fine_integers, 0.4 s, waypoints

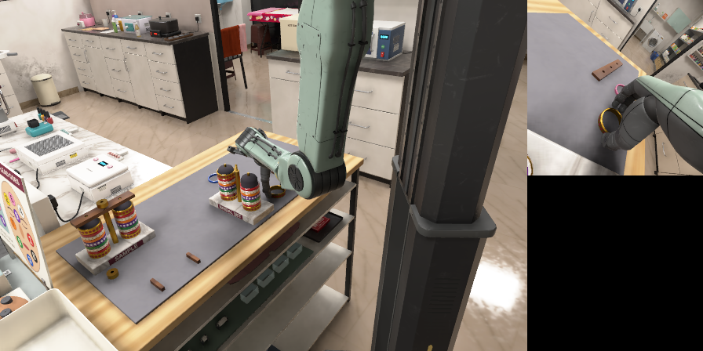R 232 -438 31, 0 -1 -100, -58 -82 1, 62, tips 20 15 149, 28 98 150, 5 96 150, -16 97 146. Base. Camera 120 630 723, 12 -85 -51, -99 -10 -7
23186,-43789,3073,29868,-9510,54,6237,1991,1523,14880,2754,9754,15044,506,9585,15044,-1594,9681,14567,0,0,0

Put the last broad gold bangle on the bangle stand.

23281,-43768,2908,29859,-9502,68,3952,1994,2008,14800,2759,9083,14957,507,9070,14944,-1592,8677,14571,-1,0,0
